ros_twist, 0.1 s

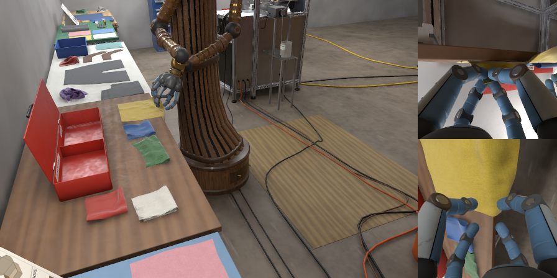R 87 -614 909, -27 -38 -89, 94 9 -33, 55, tips 0 -37 179, 37 0 179, 0 37 179, -37 0 178. L -75 -495 886, -19 -88 -43, 75 15 -64, 6, tips 0 14 177, 12 2 177, -1 -12 177, -12 0 177. Base. Camera 1195 -1753 1599, -50 70 -51, 83 56 -3

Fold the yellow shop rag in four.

right_twist: {linear: {x: 0.035, y: 0.065, z: 0.003}, angular: {x: -0.15, y: 0.11, z: 0.00}}
right_gripper: {position: 0.065}
right_thumb: {thumb_x: 0.000, thumb_y: -0.013, thumb_z: 0.000}
right_index: {index_x: 0.013, index_y: 0.000, index_z: 0.000}
right_middle: {middle_x: 0.000, middle_y: 0.015, middle_z: 0.000}
right_ring: {ring_x: -0.016, ring_y: 0.000, ring_z: 0.000}
left_twist: {linear: {x: 0.000, y: 0.000, z: 0.000}, angular: {x: 0.00, y: 0.00, z: 0.00}}
left_gripper: {position: 0.000}
left_thumb: {thumb_x: 0.000, thumb_y: 0.000, thumb_z: 0.000}
left_index: {index_x: 0.000, index_y: 0.000, index_z: 0.000}
left_middle: {middle_x: 0.000, middle_y: 0.000, middle_z: 0.000}
left_ring: {ring_x: 0.000, ring_y: 0.000, ring_z: 0.000}
cmd_vel: {linear: {x: 0.000, y: 0.000}, angular: {z: 0.00}}
